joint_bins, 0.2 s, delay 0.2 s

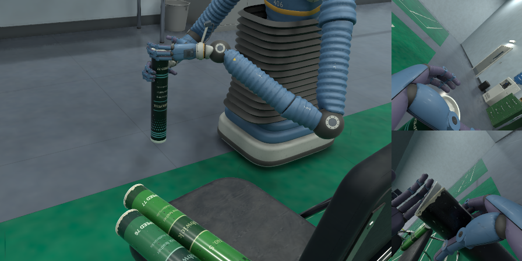R joints 37 36 -39 116 13 -10 112, 691 -10 499, 17 99 1, 99 -17 1, 69, tips 14 -1 144, 23 83 143, 6 83 143, -11 86 138. L joints 44 30 -40 128 -2 -38 130, 699 -36 619, 34 -94 0, -94 -34 9, 93, tips 15 12 141, 23 -95 142, 6 -97 142, -10 -98 137. Torso joints 52. Camera 1385 1251 1080, -49 -71 -50, -84 53 7

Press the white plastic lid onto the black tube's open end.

128 128 128 128 128 128 128 118 128 128 128 128 128 128 128 128 128 128 128 128 160 145 103 130 151 121 101 202 128 128 128 128 128 128 128 128 128 128 128 128 128
